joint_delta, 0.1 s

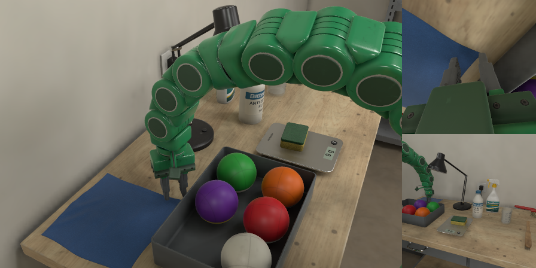R joints 8 12 -10 20 18 21 40, 689 31 38, 0 0 -100, -70 -72 0, 32. Camera 302 620 703, 38 -72 -58, -89 -46 -1

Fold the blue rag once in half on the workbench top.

R497502501503501493497500
